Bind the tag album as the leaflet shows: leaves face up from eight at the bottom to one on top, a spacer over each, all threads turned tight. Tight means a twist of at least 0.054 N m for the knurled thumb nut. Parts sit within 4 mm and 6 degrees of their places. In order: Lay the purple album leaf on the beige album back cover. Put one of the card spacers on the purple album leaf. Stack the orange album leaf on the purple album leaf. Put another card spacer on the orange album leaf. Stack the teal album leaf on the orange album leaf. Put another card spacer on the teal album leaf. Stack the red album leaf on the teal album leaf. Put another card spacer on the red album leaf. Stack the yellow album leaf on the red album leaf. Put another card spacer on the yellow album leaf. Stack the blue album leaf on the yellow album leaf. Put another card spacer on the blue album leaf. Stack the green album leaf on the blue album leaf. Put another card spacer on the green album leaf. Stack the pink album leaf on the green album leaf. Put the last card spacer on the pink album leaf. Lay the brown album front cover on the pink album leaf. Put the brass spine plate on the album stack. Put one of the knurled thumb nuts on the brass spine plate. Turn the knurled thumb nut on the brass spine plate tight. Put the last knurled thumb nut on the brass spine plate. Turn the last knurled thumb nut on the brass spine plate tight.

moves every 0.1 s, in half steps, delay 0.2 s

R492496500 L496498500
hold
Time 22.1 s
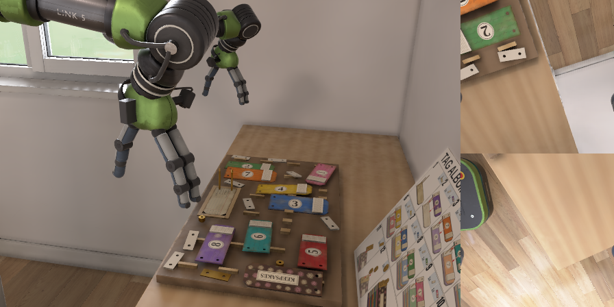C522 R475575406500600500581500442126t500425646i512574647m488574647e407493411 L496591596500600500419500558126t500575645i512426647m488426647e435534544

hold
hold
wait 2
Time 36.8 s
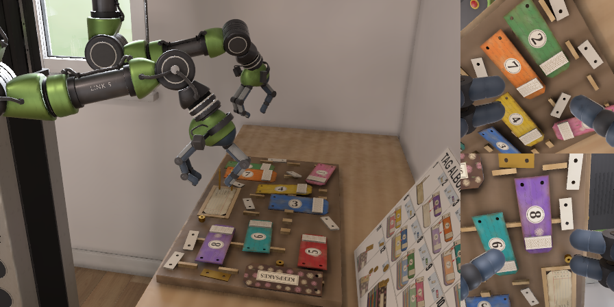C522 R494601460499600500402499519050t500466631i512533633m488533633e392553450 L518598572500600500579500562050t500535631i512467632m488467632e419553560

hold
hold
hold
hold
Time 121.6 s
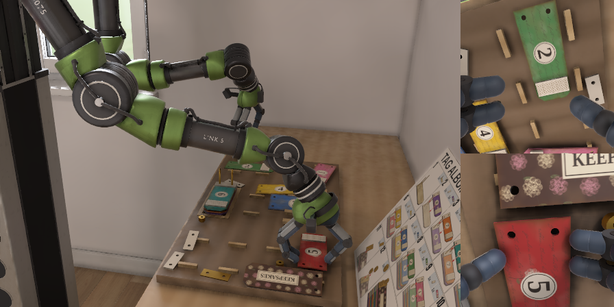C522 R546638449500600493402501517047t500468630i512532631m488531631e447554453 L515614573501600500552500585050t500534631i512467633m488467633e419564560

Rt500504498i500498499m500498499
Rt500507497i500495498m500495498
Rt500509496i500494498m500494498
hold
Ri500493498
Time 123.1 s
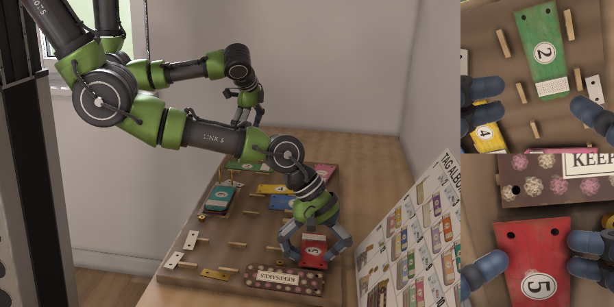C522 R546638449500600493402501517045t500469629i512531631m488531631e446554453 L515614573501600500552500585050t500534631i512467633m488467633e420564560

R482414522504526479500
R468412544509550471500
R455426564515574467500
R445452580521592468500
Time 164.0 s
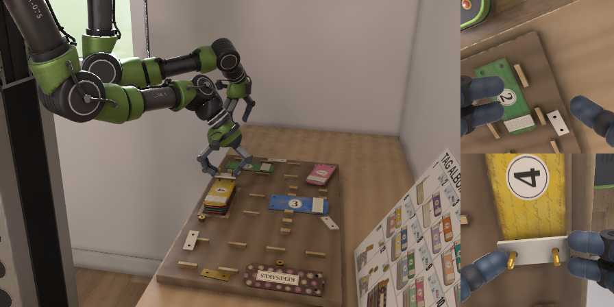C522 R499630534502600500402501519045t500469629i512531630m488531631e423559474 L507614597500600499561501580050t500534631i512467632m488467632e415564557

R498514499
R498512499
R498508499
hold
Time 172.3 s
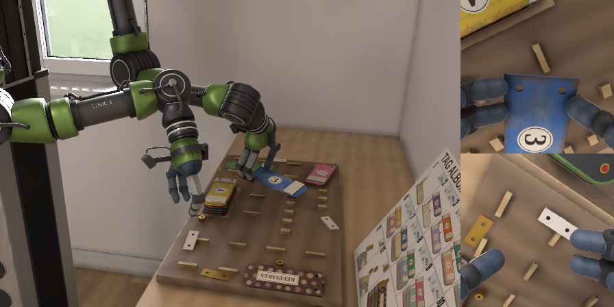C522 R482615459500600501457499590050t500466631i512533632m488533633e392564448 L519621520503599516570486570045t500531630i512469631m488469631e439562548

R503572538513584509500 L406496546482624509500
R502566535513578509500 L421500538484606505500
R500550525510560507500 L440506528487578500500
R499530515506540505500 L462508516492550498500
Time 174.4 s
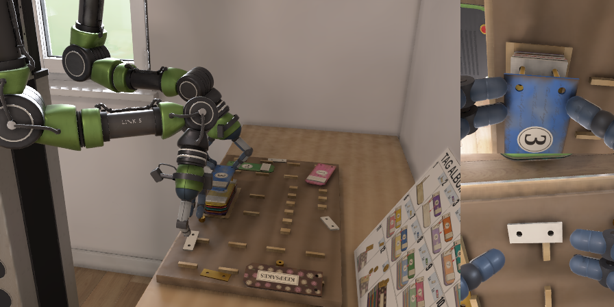C522 R482630467498599512515489598050t500466631i512533632m488533633e404565452 L498624532502600499598498481045t500531630i512469631m488469631e401561570

L498514499
L497514501
L497514501
L499514502
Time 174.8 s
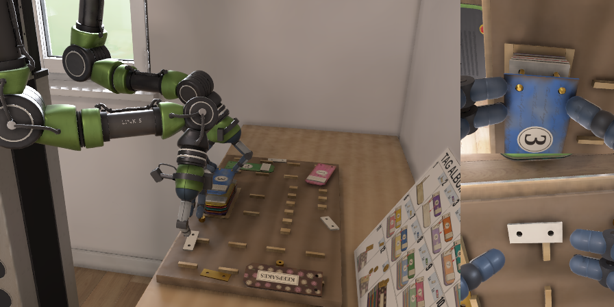C522 R482630467498599512515489598050t500466631i512533632m488533633e404565452 L498627532502600500598498481045t500531630i512469631m488469631e401561570

L500514500
L498516499
L498516499
L498514499
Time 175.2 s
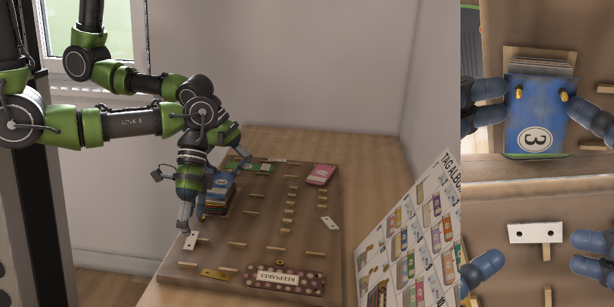C522 R482630467498599512515489598050t500466631i512533632m488533633e404565452 L498629532502600500598498481045t500531630i512469631m488469631e402561570

L498514499
L497512501
hold
hold
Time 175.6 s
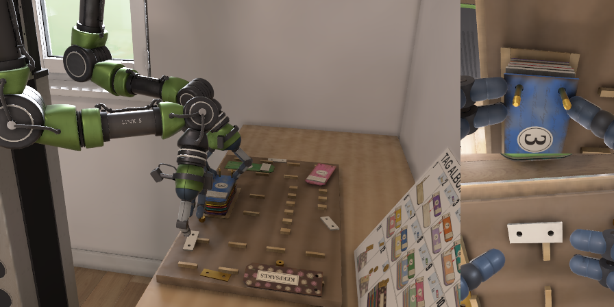C522 R482630467498599512515489598050t500466631i512533632m488533633e404565452 L498632532502600500598498481045t500531630i512469631m488469631e402561570

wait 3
L498498499t500484494i500513495m500513495
L499498497
hold
hold
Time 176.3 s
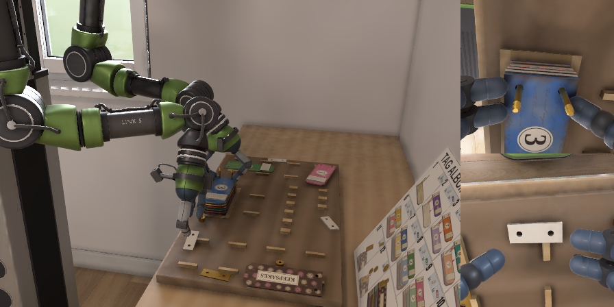C522 R482630467498599512515489598050t500466631i512533632m488533633e404565452 L498633532502600500598498481045t500531630i512469631m488469631e402561570

L498500499499500502500
hold
hold
hold
R496504498505502496500 Lt500488495i500510496m500510496
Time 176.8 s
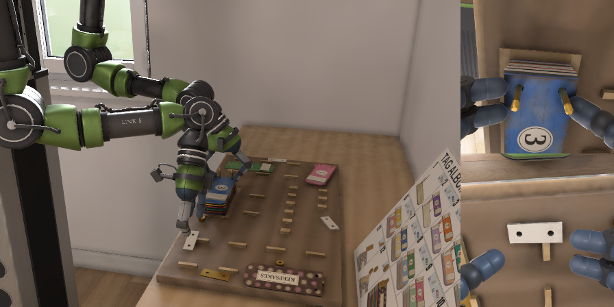C522 R482630467498599512515489598050t500466631i512533632m488533633e404565452 L498633531502600499598498481045t500531630i512469631m488469631e403562569

R496510498511502492500 L498500499t500496499i500503499m500503499
R496522498515504490500 Lt500501500i500499500m500499500
R496534500517504489500 L496498498t500502500i500498501m500498501
R496542503 L496494498t500504502i500496503m500496503
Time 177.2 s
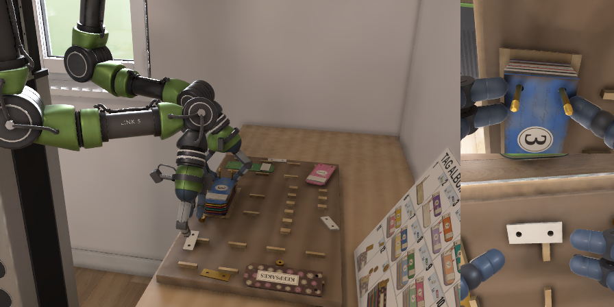C522 R482630467499599513516487598050t500466631i512533632m488533633e403565452 L498633531501600499598499481045t500531630i512469631m488469631e403562569

R497544505 L497490501t500504504i500496504m500496504
R499536506 L497480501t500503503
R499526506t500504498i500496498m500496498 L499468502m500499501
R500514504501500498500t500505498i500495498 L500440504500496500500
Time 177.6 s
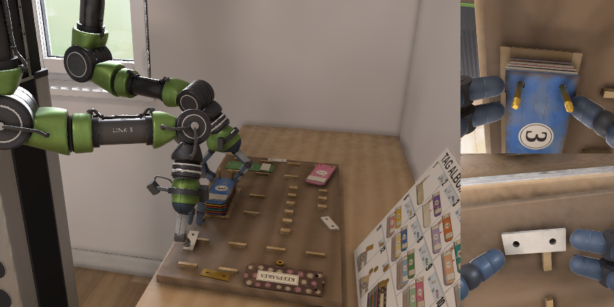C522 R482636468504598520516479596050t500466631i512533632m488533633e401564451 L498632531501600499598498481052t500535632i512466633m488466633e403562569

Rm500496499 L500416513500490500500t500499500i500501500
Rt500502500i500499500m500499500 L504408540500472500500t500496499i500503499m500503499
Rt500503499i500498499m500497499 L506418571499452502500t500499500i500501500m500501500
Rt500506497i500495498m500495498 L511444612499424502500t500497499i500502499m500502499
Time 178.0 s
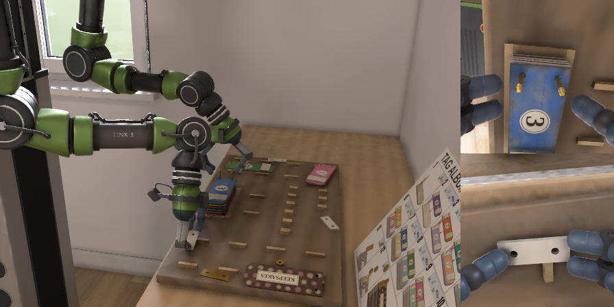C522 R482639469504598521516479596045t500469630i512531631m488530631e401564451 L499625532502600499599498483054t500536633i512465635m488465635e401561570

Rt500509497i500494498m500493498 L516468646499402502500t500495498i500504499m500504499
L519486670501384503500t500493498i500505499m500505499
L522494683501376503500t500503500i500498500m500499500
L521498689501372503500t500505500i500497499m500498499
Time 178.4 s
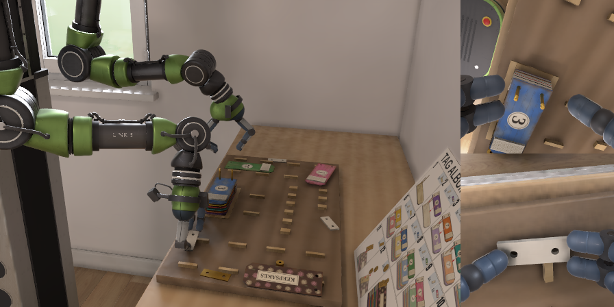C522 R482639469505598521516479596045t500469629i512530631m488530631e401565451 L500615546501600498599499516048t500532632i512467634m488467634e399561567

L522498687504372502500i500497499m500497499
L519498675504382502500
L517498653504396502500
L512498615504422502500
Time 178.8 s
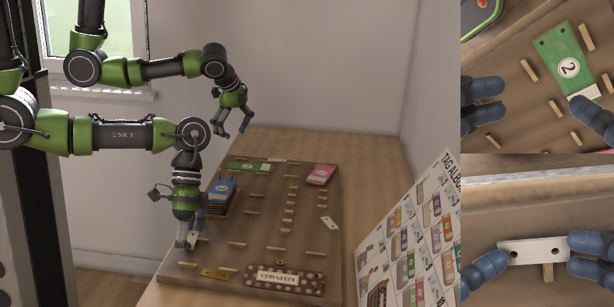C522 R482639469505598521516478596045t500469629i512531631m488530631e401565451 L504614574500600498568502573050t500534631i512467633m488468633e406563559

L507498578504446502500
L503498542504470502500
L501500521
hold
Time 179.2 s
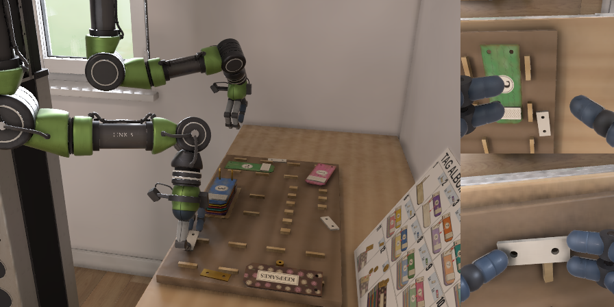C522 R482639469505598521516479596045t500469629i512530631m488530631e401564451 L507614594500600498527502596051t500535631i512467633m488467632e418564559

hold
hold
hold
Rt500510496i500492497m500492497 L498498499
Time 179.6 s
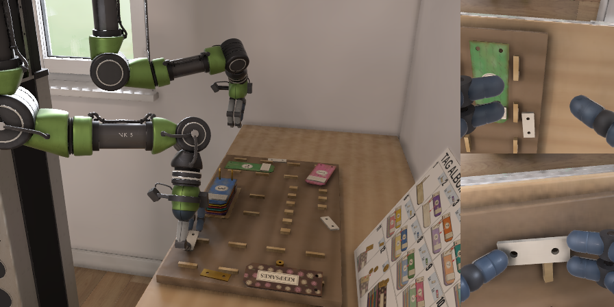C522 R482639469505598521516479596045t500469629i512531631m488530631e401565451 L507614597500600499521501598051t500535631i512467633m488467632e420564559

R497498501t500515493i500489496m500488495
R498494499t500516493i500488496
R498488499
R498476499
R500462504498496499500
R505434525497484496500
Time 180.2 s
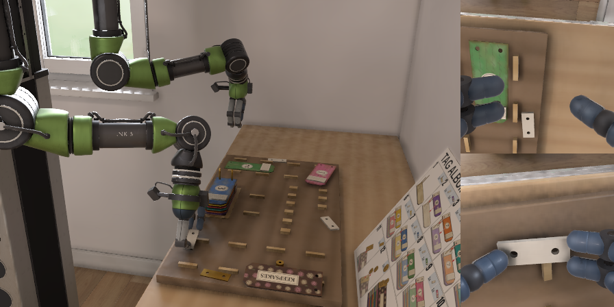C522 R482638469505598521516478596045t500469629i512531631m488530631e401565451 L507614597500600500521500598051t500535631i512467633m488467632e420564559

R511410553494466495500
R522412595489438490500
R532430637485412485500
R539458672482390484500
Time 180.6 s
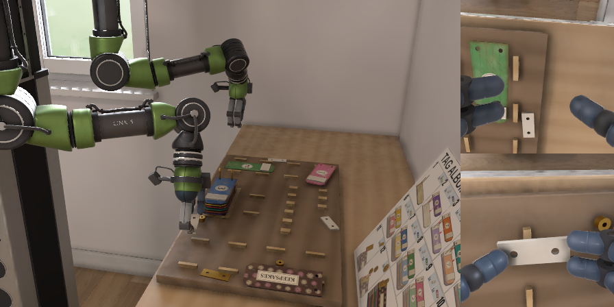C522 R484628473505598519506480598045t500469629i512531631m488530631e400564451 L507614597500600500521500598051t500535631i512467633m488467632e420564559

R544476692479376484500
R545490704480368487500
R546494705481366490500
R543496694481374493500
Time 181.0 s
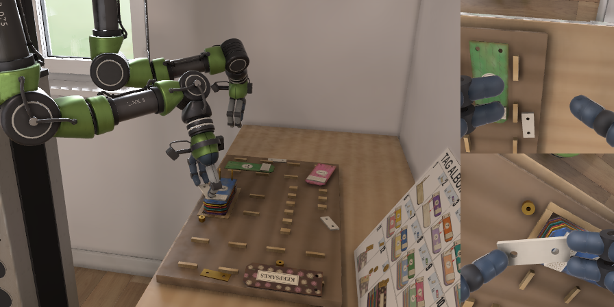C522 R490622498503599511450492586045t500469629i512531631m488530631e408564455 L507614597500600500521500598051t500535631i512467633m488467632e420564559

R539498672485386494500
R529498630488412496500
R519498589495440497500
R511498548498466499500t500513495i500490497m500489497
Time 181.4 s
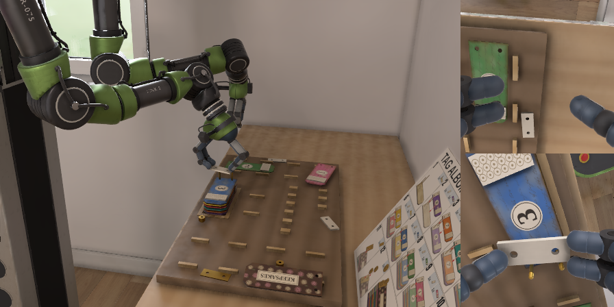C522 R497621527502600502408501538045t500469629i512531631m488530631e420561469 L507614597500600500521500598051t500535631i512467633m488467632e420564559

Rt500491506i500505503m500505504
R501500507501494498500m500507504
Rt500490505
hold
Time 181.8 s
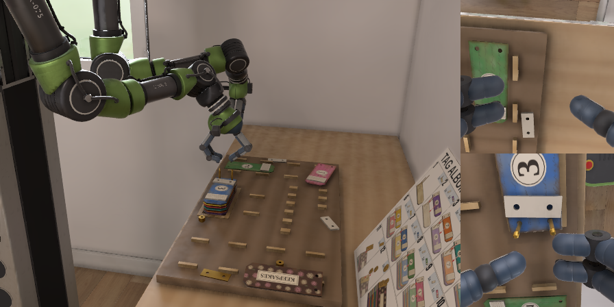C522 R499621536502600500402502519025t500479627i512522629m488521629e423559475 L507614597500600500521501598051t500535631i512467633m488467632e420564559

hold
R496498487500506500500t500494500i500506500m500506500
R492498471499512502500t500493502i500507502m500508502
R492498460499516502500t500494502
R490500459499516502500
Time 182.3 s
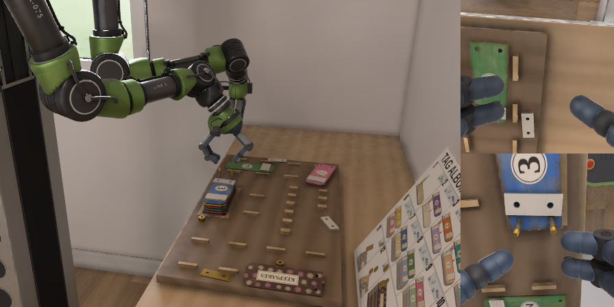C522 R499621536502600500402502519038t500472630i512527631m488527631e423559475 L507614597500600499521501598051t500535631i512467633m488467632e420564559

R492500469499512502500
R494500481i500501500
hold
R497500496500502500500
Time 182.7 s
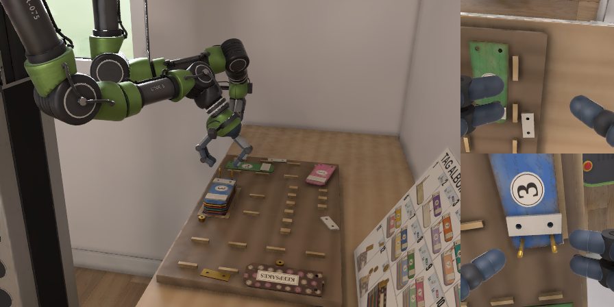C522 R498622530501600500404501527050t500466631i512533633m488533632e422560472 L507614597500600500521501598051t500535631i512467633m488467632e420564559

hold
hold
hold
hold
R497498496
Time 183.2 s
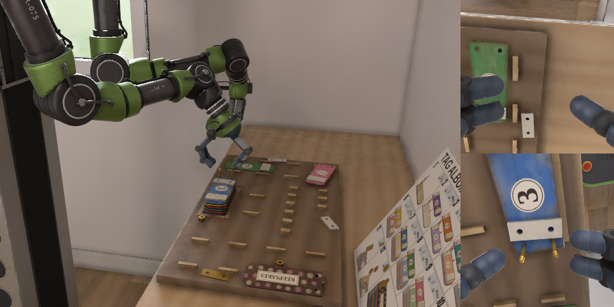C522 R498622529501600500404501528050t500466631i512533632m488533632e422560472 L507614597500600499521501598051t500535631i512467633m488467632e420564559

hold
R497498496
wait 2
R496502498
R496506498
R496514498
R496524498498500499500
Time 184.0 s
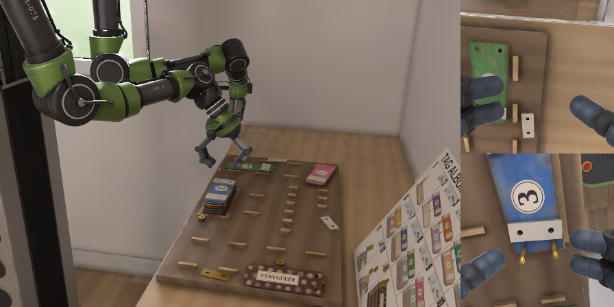C522 R498622529501600500404501528050t500466631i512533632m488533632e421561471 L507614597500600499521501598051t500535631i512467633m488467632e420564559

R498532499
R498540499
R499540497
R499538497
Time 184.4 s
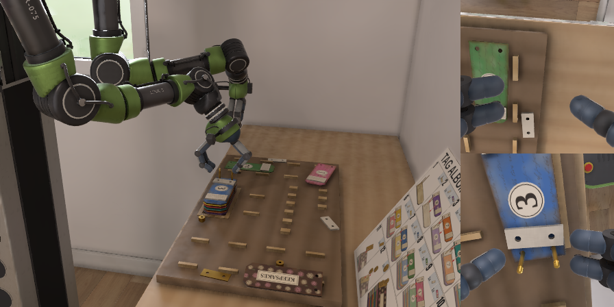C522 R498626529501600499404502528050t500466631i512533632m488533632e422560472 L507614597500600499521501598051t500535631i512467633m488467632e420564559

R499528497
R498518499
R498510499
hold
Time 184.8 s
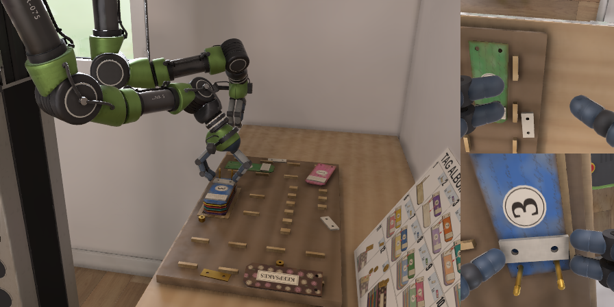C522 R498631529501600499404502528050t500466631i512533632m488533632e422560472 L507614597500600499521501598051t500535631i512467633m488467632e420564559

hold
Rt500503498i500496498m500496498
Rt500504498i500495498m500495498
hold
Rt500505499i500501500m500501500
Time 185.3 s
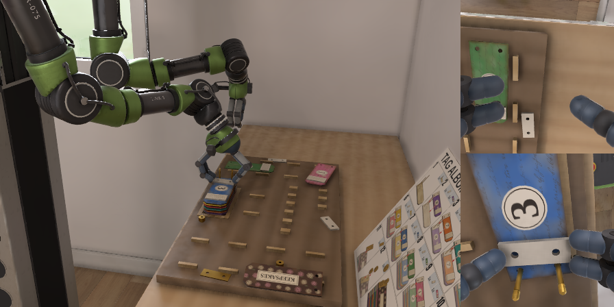C522 R498632529502600499404502528047t500467630i512532631m488532632e422560473 L507614597500600499521501598051t500535631i512467633m488467632e420564559

Rt500503499i500498499m500498499
Rt500505498i500495499m500496499
Rt500505498i500494498m500494498
Rt500506497i500494498
Rt500507497i500494498m500494498
Rt500508497i500493498
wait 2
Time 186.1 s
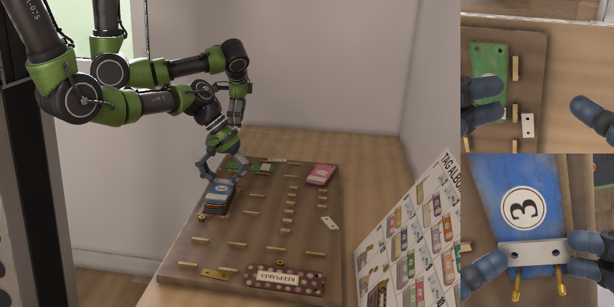C522 R498632529501600499404502528045t500469629i512531631m488531631e422560472 L507614597500600499521501598051t500535631i512467633m488467632e420564559

R496494498t500510497i500492498m500492498
R496486498t500510496i500492497
R496476498t500511496i500491497
R498466499m500491497
R498460499t500512495i500490497
R498460499
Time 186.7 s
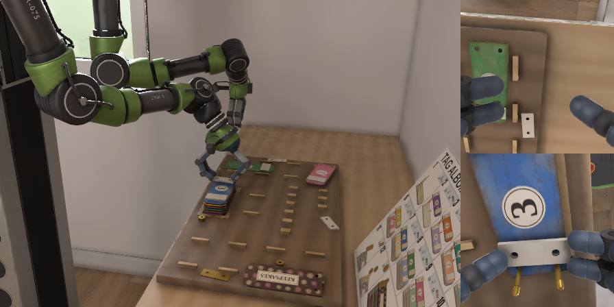C522 R498630529501600499404502528045t500469629i512531631m488531631e422560472 L507614597500600499521501598051t500535631i512467633m488467632e420564559

R496466498t500513494i500489496m500490496
R498472499
R498482504500498500500t500514494m500489496
R502486510500494500500
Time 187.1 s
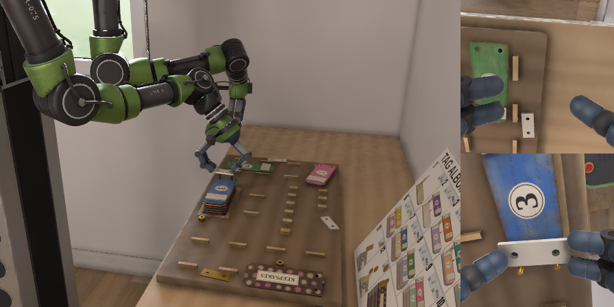C522 R498625529501600499404502528045t500469629i512531631m488531631e421560472 L507614597500600499521501598051t500535631i512467633m488467632e420564559

R504488522501488498500t500515493i500488495m500488496
R506488532499484497500
R506490532499484497500
R504492527501488498500
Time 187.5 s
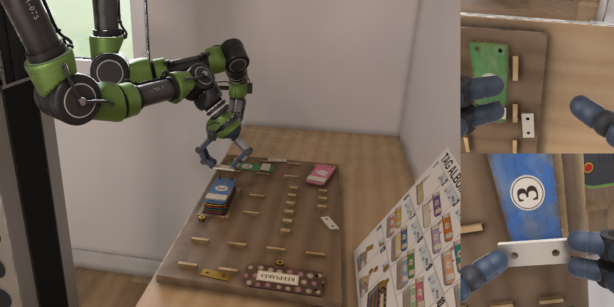C522 R499622532502600499403502524045t500469629i512531631m488531631e422560473 L507614597500600499521501598051t500535631i512467633m488467632e420564559

R501494516501492498500
hold
hold
hold
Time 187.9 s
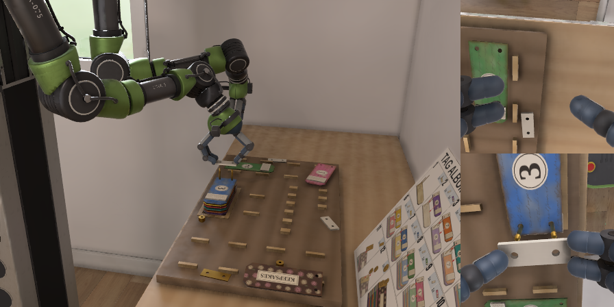C522 R499621535503600499402503518045t500469629i512531631m488531631e423559474 L507614597500600499521501598051t500535631i512467633m488467632e420564559

hold
R497500496
R497502494
R495506488
R496508487
R495510488502500501500
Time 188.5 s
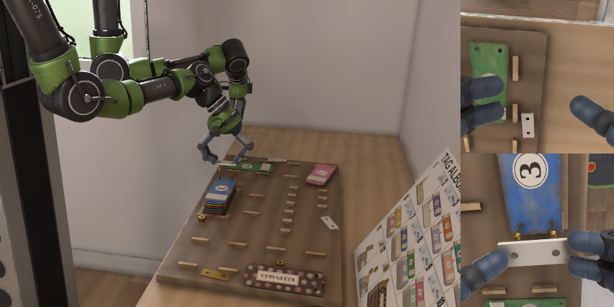C522 R499622535503600499402503518045t500469629i512531631m488531631e423560474 L507614597500600499521501598051t500535631i512467633m488467632e420564559

R496510491
R496510495
R497510496
R498512499
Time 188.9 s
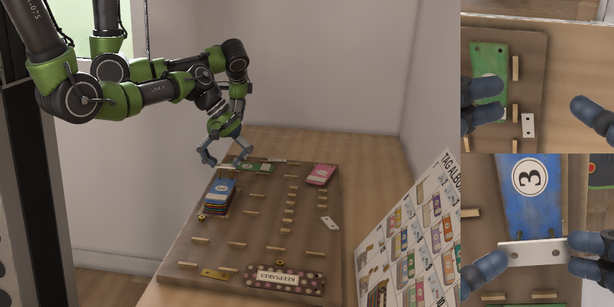C522 R499623533503600500402503518045t500469629i512531631m488531631e422560473 L507614597500600499521501598051t500535631i512467633m488467632e420564559

R498512499
R498512499
R498512499
R498514499
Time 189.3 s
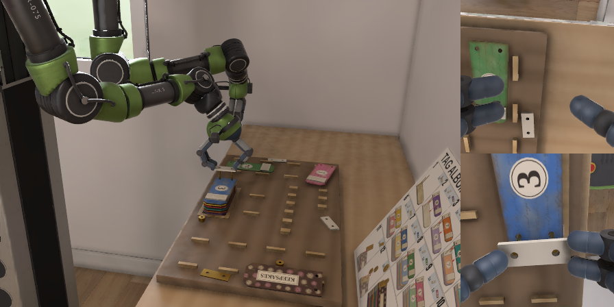C522 R499625533503600500402503518045t500469629i512531631m488531631e422560473 L507614597500600499521501598051t500535631i512467633m488467632e420564559

R496514498
R496514498
R496514498
R498514499
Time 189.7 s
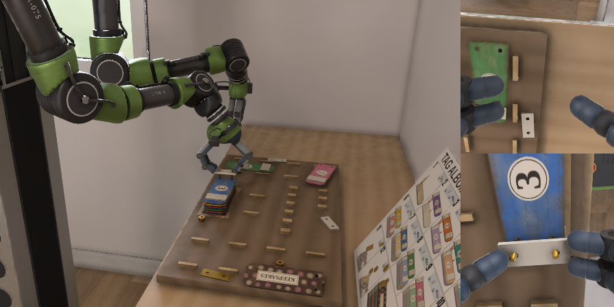C522 R499627533503600500402503518045t500469629i512531631m488531631e423560473 L507614597500600499521501598051t500535631i512467633m488467632e420564559

R498514499
R498514499
R498512499
R498510499
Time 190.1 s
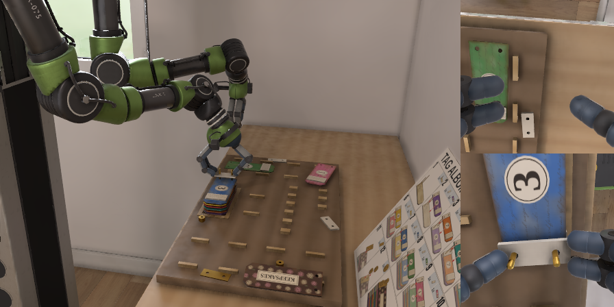C522 R499630533502600500402503518045t500469629i512531631m488531631e423560474 L507614597500600499521501598051t500535631i512467633m488467632e420564559

R497508496
R497504496
hold
hold
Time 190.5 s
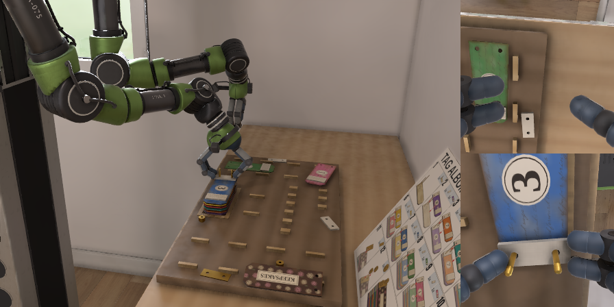C522 R499632533503600500402503518045t500469629i512531631m488531631e423560474 L507614597500600499521501598051t500535631i512467633m488467632e420564559

Rt500513495i500489496m500489496
R496500498t500506498i500495499m500495499
Rt500499500i500501500m500501500
R498498499t500498501i500502501m500502501
R498494499t500496503i500504503m500504503
R498490499
R498482499t500497502
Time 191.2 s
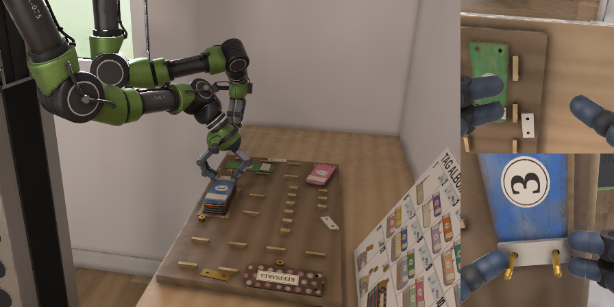C522 R499632533503600500402503518046t500468629i512531631m488531631e423560474 L507614597500600499521501598051t500535631i512467633m488467632e420564559

R497472496t500499502m500501501 L499500497
R499446493 L504506488
R503424486t500501500i500499500m500499500 L510514476
R514414464499500502500t500504498i500497499m500497499 L528536447503500499500
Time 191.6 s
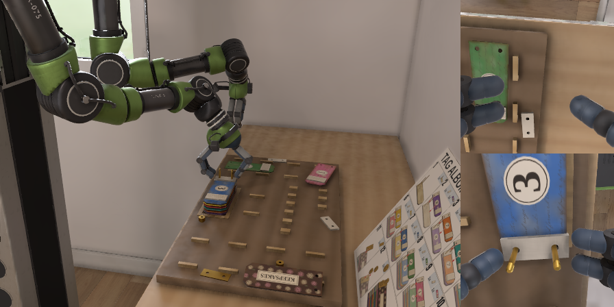C522 R499630533503600500402503518053t500464632i512535634m488535634e423560473 L507614597500600499521501598051t500535631i512467633m488467632e420564559

R526420441501500503500t500500499i500499500m500499500 L546556420
R537442420500500504500t500502499i500498499m500498499 L557574399504500497500
R540466410t500499499i500500499m500500499 L562578395
R535482421 L551564411
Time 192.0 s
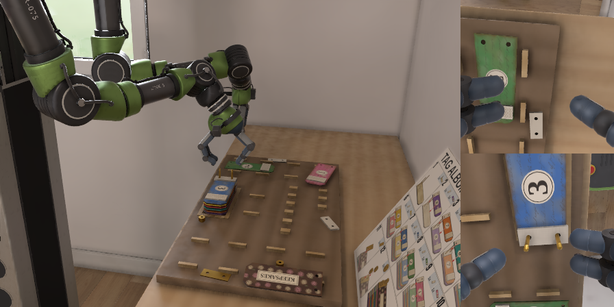C522 R501618529502600500402502518050t500466632i512533633m488533633e422561471 L511619591500600500521500598051t500535631i512467633m488467632e422564560

R523492442499500502500 L534546434501500498500
R513496466 L518524462
hold
hold
